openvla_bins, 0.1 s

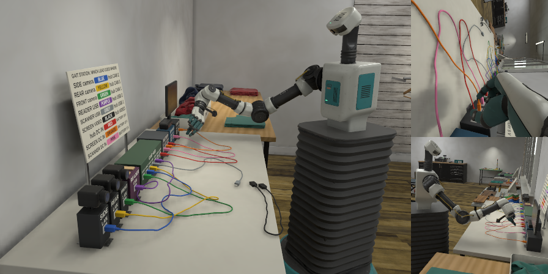R -79 -19 1599, -59 80 -6, 38 21 -90, 14, tips 15 27 124, 15 67 126, 6 43 74, -10 41 66, -22 39 60. Base. Camera 1325, 2 -96 -28

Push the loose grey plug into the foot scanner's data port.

128 128 128 128 126 127 36 128 128 128 128 128 128 128 128 128 128 128 128 128 128 128 128 128 128
